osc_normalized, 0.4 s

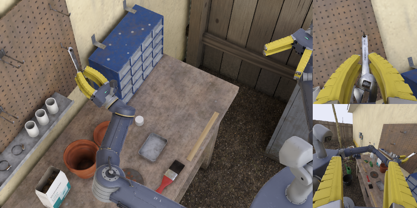R 357 -232 636, -4 100 -9, 100 4 -1, 110. L 894 261 424, 91 20 37, 28 -94 -18, 20. Camera -100 643 1757, 44 -33 -84, -61 -79 0

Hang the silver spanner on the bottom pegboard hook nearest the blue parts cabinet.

[0.000, 0.000, 0.000, 0.000, 0.000, 0.000, -1.00, 0.150, -0.017, -0.081, -0.044, -0.388, 0.068, 0.81]
